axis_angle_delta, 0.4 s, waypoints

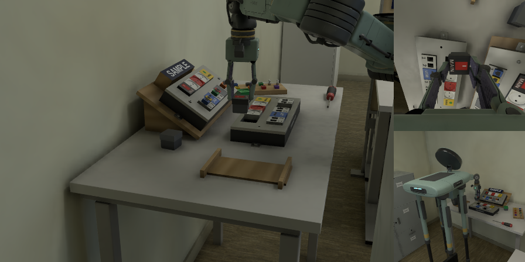R 609 -26 131, 0 1 -100, 100 -2 0, 44. Base. Camera 495 1167 464, 19 -92 -35, -98 -19 -1

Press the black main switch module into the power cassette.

position: -2.3 -2.7 -1.7; rotation: -0.03 0.04 -1.00 7.2; gripper: 3.2
base: -0.1 0.0 0.0
